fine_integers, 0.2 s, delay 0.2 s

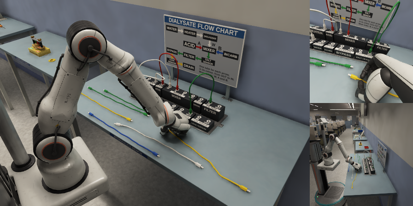R 576 40 -3, -5 34 -94, 100 6 -3, 0, tips 25 51 154, 26 80 156, 9 62 105, -14 57 94, -30 56 84. Base. Camera 18 -717 836, 44 69 -57, 82 -57 -5
57582,4040,-310,-19514,-20698,-3141,0,2501,5118,15405,2605,8041,15585,881,6153,10500,-1418,5726,9403,-3046,5564,8431,0,0,0

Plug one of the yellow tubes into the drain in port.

57219,4099,-497,-19476,-20652,-3040,0,2394,5530,15513,2620,7424,15670,868,6172,10532,-1420,5759,9377,-3007,5563,8424,-4,2,0
